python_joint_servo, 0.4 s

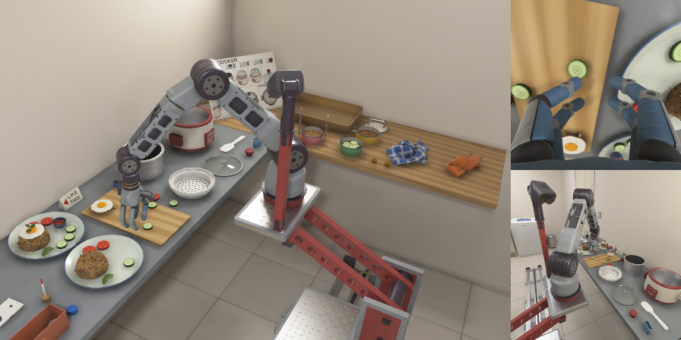R joints -47 37 101 1 41 -54, 657 415 60, 0 1 -100, -18 98 1, 39, tips 18 -27 147, 18 28 147, -18 27 147, -18 -27 146. Torso joints 436. Base. Camera -320 1442 1183, 37 -75 -55, -88 -47 4
arm.servo_j([-0.817, 0.654, 1.771, 0.014, 0.713, -0.949])
arm.gripper.move(0.039)
arm.move_thumb(0.018, -0.027, 0.147)
arm.move_index(0.018, 0.028, 0.147)
arm.move_middle(-0.018, 0.027, 0.147)
arm.move_ring(-0.018, -0.027, 0.146)
torso.move(0.436)
base.move(0.000, 0.000, 0.000)

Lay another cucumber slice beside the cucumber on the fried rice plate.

arm.servo_j([-0.641, 0.601, 1.883, 0.008, 0.658, -1.120])
arm.move_index(0.018, 0.027, 0.147)
arm.move_ring(-0.018, -0.026, 0.146)
